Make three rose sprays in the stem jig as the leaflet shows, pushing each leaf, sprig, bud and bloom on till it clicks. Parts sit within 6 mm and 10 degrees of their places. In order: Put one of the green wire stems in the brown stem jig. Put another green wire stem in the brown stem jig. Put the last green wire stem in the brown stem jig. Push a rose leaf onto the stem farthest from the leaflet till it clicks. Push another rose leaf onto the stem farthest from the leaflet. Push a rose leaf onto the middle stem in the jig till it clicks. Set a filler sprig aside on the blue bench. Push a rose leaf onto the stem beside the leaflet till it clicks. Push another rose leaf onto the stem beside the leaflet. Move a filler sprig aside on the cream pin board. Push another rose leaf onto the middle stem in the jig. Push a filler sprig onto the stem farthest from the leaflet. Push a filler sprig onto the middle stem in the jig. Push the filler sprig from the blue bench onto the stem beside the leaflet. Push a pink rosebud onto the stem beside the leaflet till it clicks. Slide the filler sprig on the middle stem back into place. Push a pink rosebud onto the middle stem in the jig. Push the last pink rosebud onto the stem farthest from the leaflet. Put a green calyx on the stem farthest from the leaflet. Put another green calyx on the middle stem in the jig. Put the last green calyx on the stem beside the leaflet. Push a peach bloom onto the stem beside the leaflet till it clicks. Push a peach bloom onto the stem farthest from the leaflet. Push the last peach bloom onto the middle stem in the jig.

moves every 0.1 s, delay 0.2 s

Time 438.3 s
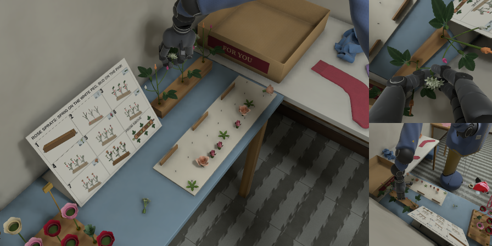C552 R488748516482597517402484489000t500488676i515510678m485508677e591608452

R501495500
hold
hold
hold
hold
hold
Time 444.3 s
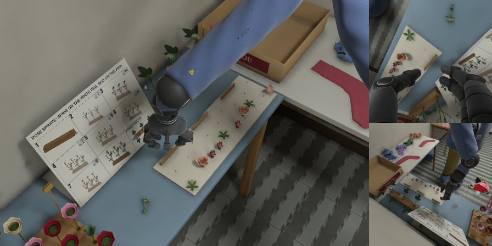C552 R485756425497597523400496506044t500466677i515533678m485533678e570603434

R481529460500502498500e457531488
R480528462500502499500e460537493
R478528464499503499500
R480523469e465526483
R485517476500501500500e475527493
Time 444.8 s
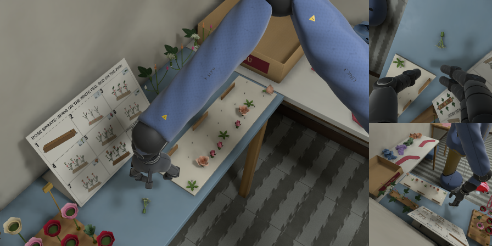C552 R475772405502597523401500510044t500466677i515533678m485533678e548616424

R491509486e486524503
R498503494
hold
hold
hold
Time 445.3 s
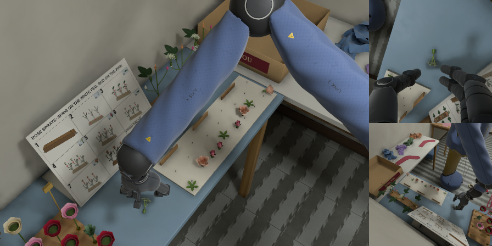C552 R470777398502597523401500511044t500466677i515533678m485533678e541623422

hold
hold
R501498500
R501498500500501500500
hold
R501498499500500500500
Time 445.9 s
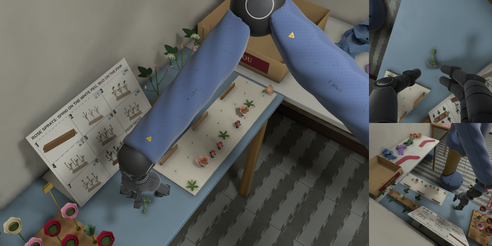C552 R470777398502597523401500511044t500466677i515533678m485533678e541623422

R500501498
R500506497500501500500
R499512496
R498516496500501500500
R499517496
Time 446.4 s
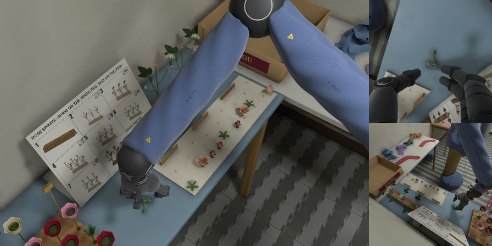C552 R470780397503597522401500513044t500466677i515533678m485533678e539625421

R500514497
R501510499
R502506500
R502502500
hold
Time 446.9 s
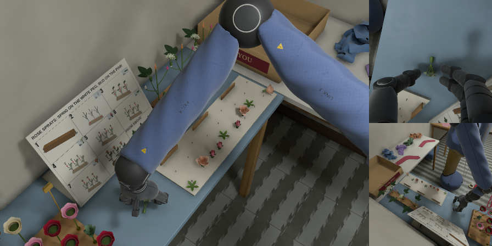C552 R469788396504597523401501513044t500466677i515533678m485533678e535629420

hold
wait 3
Rt500505500i500495500m500495500
R501498499
Rt500505500i500495500
Rt500505500i500495500m500496500
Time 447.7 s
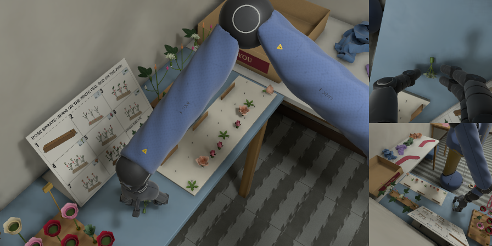C552 R469788396503597522401500513040t500468677i515531678m485531678e536630420

Rt500505500i500495500m500496500
Rt500505500i500495500m500496500
Rt500505500i500495500m500496500
Rt500505500i500495500m500496500
Rt500502500i500495500m500496500
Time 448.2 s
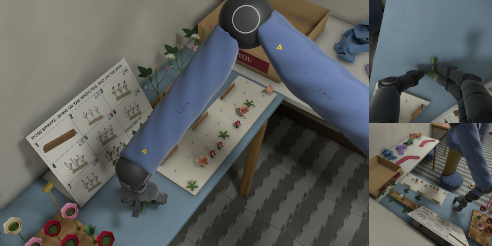C552 R469788396503597522401500513025t500476677i515523678m485524678e535630420

Rt500500499i500500499m500496501
Ri500500499m500496500
Rm500495500
Rm500494500
Rt500499500m500494500
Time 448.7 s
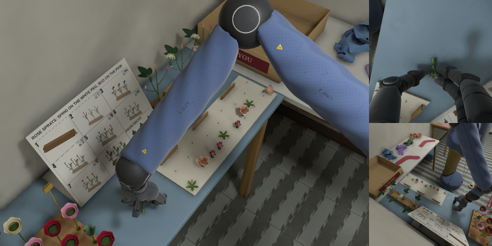C552 R469788396503597522401500513022t500477676i515523678m485520678e535630420

Rm500494499
Rm500493499
Rm500494499
Rm500495500
Rm500499500
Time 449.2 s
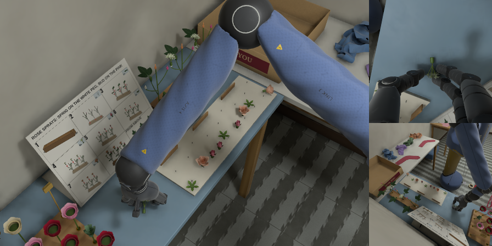C552 R469788396503597522401500513020t500475676i515523678m485512678e535630420

Rt500504499i500498500m500498499
Rm500498498
Ri500497499m500497498
Rm500497499
hold
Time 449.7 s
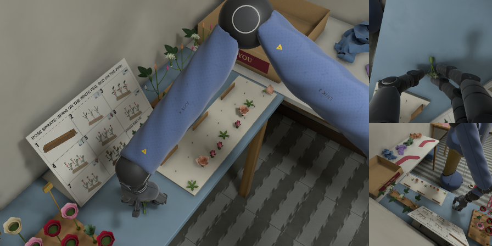C552 R469788396503597522401500513018t500476676i515522678m485511678e535629420

R501497500i500498500m500498500
R501495500
R502493499
R502491499
R501487499
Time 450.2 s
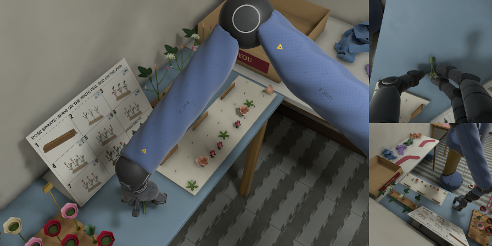C552 R469787396503597522401500513018t500476676i515522678m485511678e536629420

R501484499
R501482499
R502481500
R501484500
R501488499
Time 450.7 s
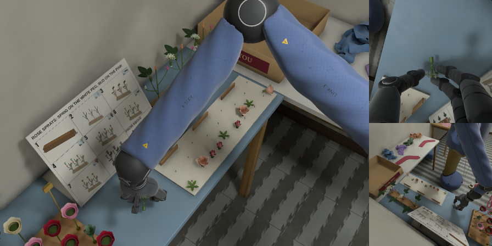C552 R469780396503597522401500513018t500476676i515522678m485511678e539625421

R501493499
hold
hold
hold
hold
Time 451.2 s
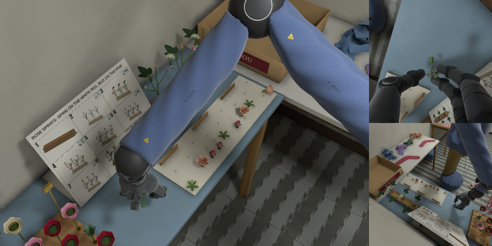C552 R469777396503597522401500513018t500476676i515522678m485511678e540623421

R501494506503500500500
R501488514506499500500
R500479524512498500500e496497492
R500472532517497500500e494494486
R500470537520497500500
R500470537521497500500i500497499m500497499
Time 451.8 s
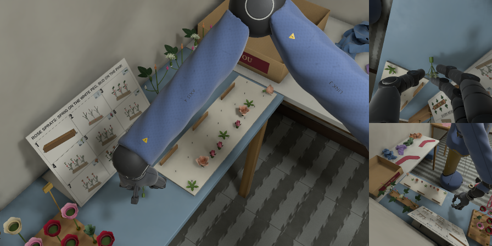C552 R469769406502593537401498511018t500476676i515522678m485511678e540620418

R501470538520498500500t500504499i500496499
R501470538519497500500
R501471539520497500500
R501472539521497501500
R500473540521497501500
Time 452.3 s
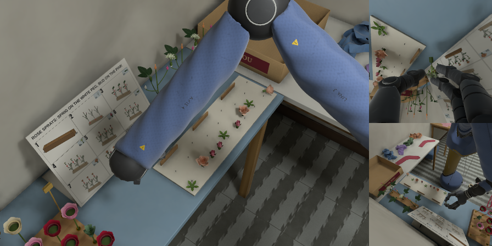C552 R468753429498573568400494504018t500476676i515522678m485510678e538612405

R500474541521497501500
R501475542521497501500e483506474
R501477543521497502500e482510476
R501479543521497502500e481515480
R501482545520497502500e480520485
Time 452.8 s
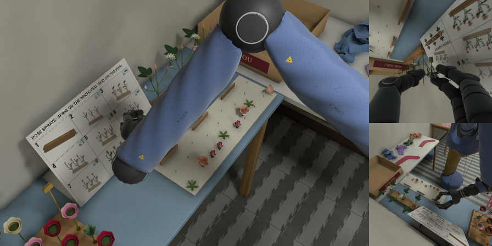C552 R466740452493545589400491496018t500476676i515522678m485510678e533611394

R500484547520496502500e478525487
R501488549520496502500e476532489
R501493550521496503500
R501496548521497503500
R501499538517497502500
